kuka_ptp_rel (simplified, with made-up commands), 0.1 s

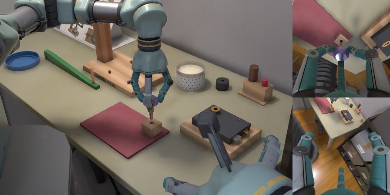R joints 60 46 -31 126 -113 98 -118, 429 -105 1062, 19 74 -65, 95 -30 -6, 142, tips 0 -82 147, 71 41 147, -71 41 147. L joints 50 77 -52 107 -128 109 9, 392 444 852, -2 -10 -99, 96 29 -5, 38, tips 0 26 146, 24 -13 146, -23 -14 146. Torso joints 316. Base. Camera 285 -449 1448, 9 83 -55, 99 -13 -4

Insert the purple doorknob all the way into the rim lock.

L: GRIP(22.8)
